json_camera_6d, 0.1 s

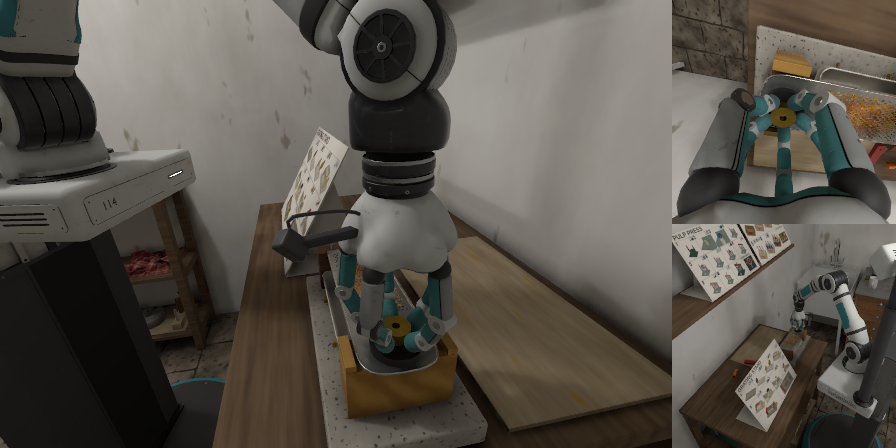R 62 106 319, 6 92 40, 55 -36 75, 28, tips 0 -22 147, 20 -7 147, 13 17 147, -13 18 147, -22 -7 147. Base. Camera 361, -6 -92 -40
{"arm": {"position": [0.062, 0.106, 0.319], "rotation": [-0.833, -0.172, 0.526, 0.550, -0.365, 0.752], "gripper": 0.028, "thumb": [0.000, -0.022, 0.147], "index": [0.020, -0.007, 0.147], "middle": [0.013, 0.017, 0.147], "ring": [-0.013, 0.018, 0.147], "little": [-0.022, -0.007, 0.147]}, "base": [0.000, 0.000, 0.000]}

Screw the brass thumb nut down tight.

{"arm": {"position": [0.062, 0.106, 0.319], "rotation": [-0.595, -0.286, 0.751, 0.801, -0.282, 0.527], "gripper": 0.012, "thumb": [0.000, -0.013, 0.141], "index": [0.007, -0.002, 0.139], "middle": [0.005, 0.007, 0.139], "ring": [-0.005, 0.007, 0.139], "little": [-0.008, -0.002, 0.140]}, "base": [0.000, 0.000, 0.000]}
